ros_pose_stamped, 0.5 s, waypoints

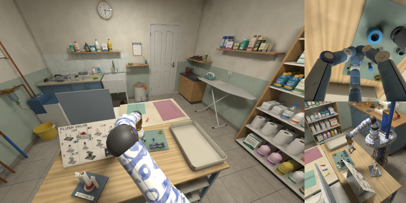R 542 99 967, 0 0 -100, 94 -33 0, 0, tips 0 -6 146, 7 4 147, -7 4 147. Base. Camera 27 129 1625, 83 -22 -51, -25 -97 0
pose: {position: {x: 0.5418, y: 0.0986, z: 0.9667}, orientation: {x: 0.817, y: 0.577, z: 0.002, w: 0.000}}
gripper: {position: 0.0000}
thumb: {thumb_x: 0.0000, thumb_y: -0.0058, thumb_z: 0.1463}
index: {index_x: 0.0071, index_y: 0.0044, index_z: 0.1469}
middle: {middle_x: -0.0075, middle_y: 0.0042, middle_z: 0.1470}
base: {forward: 0.0000, left: 0.0000, turn_left: 0.000}

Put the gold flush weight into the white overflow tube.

pose: {position: {x: 0.5539, y: 0.0824, z: 0.9624}, orientation: {x: 0.817, y: 0.577, z: 0.000, w: -0.002}}
gripper: {position: 0.0120}
thumb: {thumb_x: 0.0000, thumb_y: -0.0176, thumb_z: 0.1471}
index: {index_x: 0.0151, index_y: 0.0098, index_z: 0.1469}
middle: {middle_x: -0.0154, middle_y: 0.0095, middle_z: 0.1467}
base: {forward: -0.0001, left: 0.0000, turn_left: 0.000}
